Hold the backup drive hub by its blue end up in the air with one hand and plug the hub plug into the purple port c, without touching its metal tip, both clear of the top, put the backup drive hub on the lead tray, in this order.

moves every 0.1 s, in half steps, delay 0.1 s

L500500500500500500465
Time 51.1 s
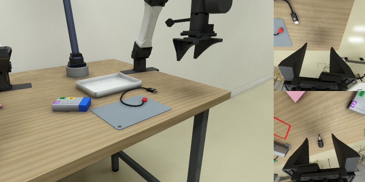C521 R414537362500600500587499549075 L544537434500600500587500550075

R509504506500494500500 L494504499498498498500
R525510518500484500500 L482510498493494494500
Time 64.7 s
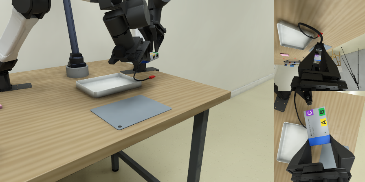C521 R503537428531585544588492454060 L516536458486588456588491454019

hold
hold
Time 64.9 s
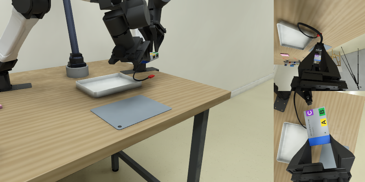C521 R503537428531585544588492454060 L516536458486588456588491454019

hold
hold
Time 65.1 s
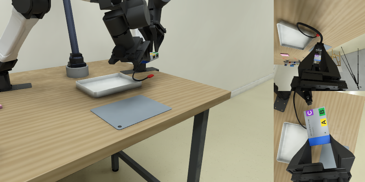C521 R503537428531585544588492454060 L516536458486588456588491454019

hold
L496500499
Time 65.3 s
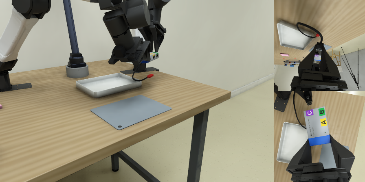C521 R503537428531585544588492454060 L516536458486588456588491454019

L490498490502506500500
L486496480502510502500
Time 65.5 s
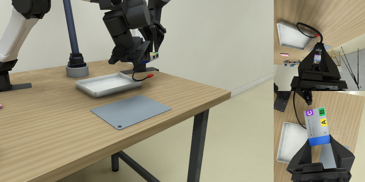C521 R503537428531585544588492454060 L516536457485588456588491453019

L489496477
L494496482500502500500
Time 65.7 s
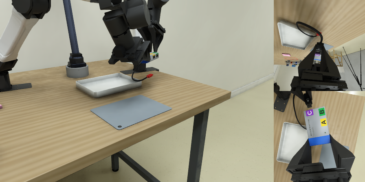C521 R503537428531585544588492454060 L514536455483589457586492450019

L496498489
hold
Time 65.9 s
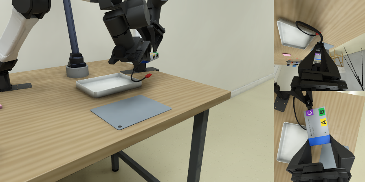C521 R503537428531585544588492454060 L514536454483589457586492450019

hold
hold
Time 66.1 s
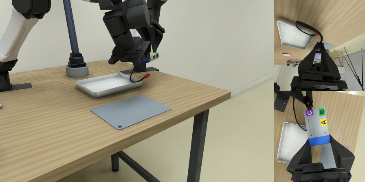C521 R503537428531585544588492454060 L514536454483589457586492449019

hold
hold
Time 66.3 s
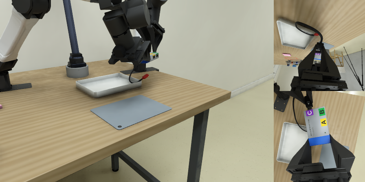C521 R503537428531585544588492454060 L514536454483589457586492449019

hold
hold
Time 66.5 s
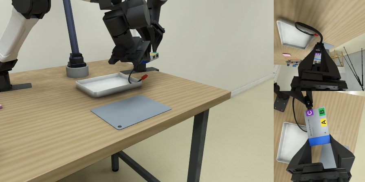C521 R503537428531585544588492454060 L514536454483589457586492449019

hold
hold
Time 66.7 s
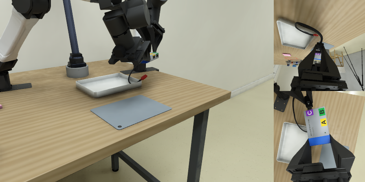C521 R503537428531585544588492454060 L514536454483589457586492449019

L501498494498500502500
L500496490495502503500
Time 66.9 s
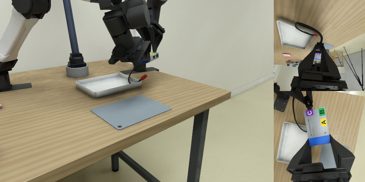C521 R503537428531585544588492454060 L514536454483589457586492450019

L496496489
L496498489498500500500
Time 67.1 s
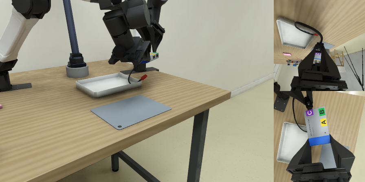C521 R503537428531585544588492454060 L513536453482588457586493449019

L496498491
L496498491
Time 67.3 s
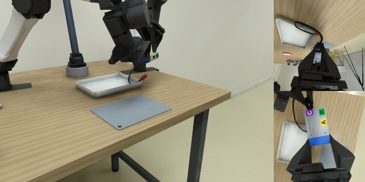C521 R503537428531585543588492454060 L513536453482588457586492449019

R507492504 L496498489498500502500
R509490504505500495500 L497496485493500503500
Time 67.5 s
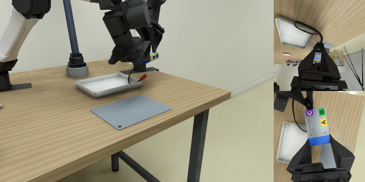C521 R503538428531585543588492454060 L513536452483589457586492449019

R511486507508500493500 L497492479491502504500
R512484509 L493490474489502506500
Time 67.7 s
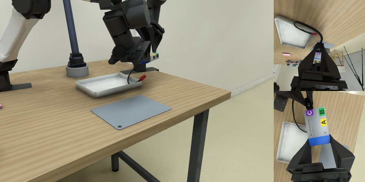C521 R503537428531585543588492453060 L513536452483588457586492449019

R512484509508500493500 L491490475489504506500
hold
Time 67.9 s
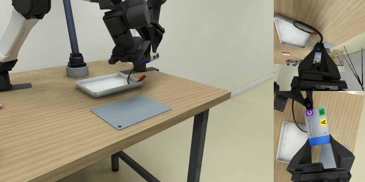C521 R504537428531585543588492453060 L513536451482588456586492449019

R510486510
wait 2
R514480521512498490500 L486484460480506508500
R518472531517496487500 L480474440471508510500
R521464542520494484500 L475464421462512512500
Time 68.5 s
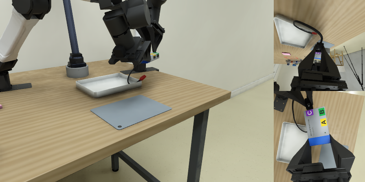C521 R504537428531584544588492453060 L513535451482588456586492449019

R525456553525492481500 L470454405454516514500
R528450559527490479500 L467444390446518515500
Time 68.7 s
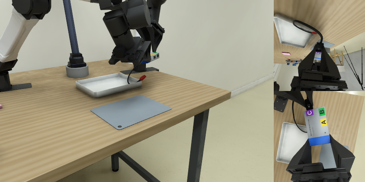C521 R504537429531584544588492454060 L512535451482588455586492449019

R530444566532488476500 L462434375439520517500
R532440569534488475500 L460426368434522518500
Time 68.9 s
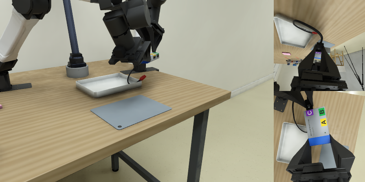C521 R504537430531584545589492454060 L512535450481587455585492449019

R531436572539488474500 L457420361428526519500
R531436572 L457418361
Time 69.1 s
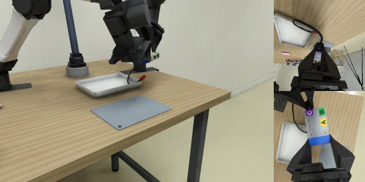C521 R504537430531584545589492454060 L512535449481587455586492449019

L459420364428526519500
R528446557532490476500 L465434382439522517500
R525456544525492481500 L472450404450516513500
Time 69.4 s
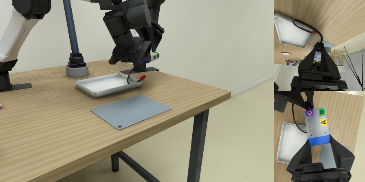C521 R504537430531584545589492454060 L512535449481588456586492449019

R520466529520496484500 L480464426461512512500
R515474516515498489500 L487478448474508508500
R511484507508500492500 L490488471485504505500
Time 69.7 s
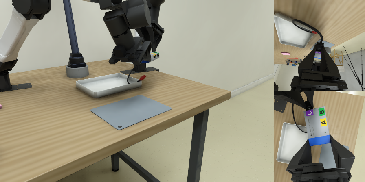C521 R504537430531584544588492454060 L512535450482588456586492450019

R504492499503500497500 L495498493496502501500
R501500494498500500500 L500502510504500499500
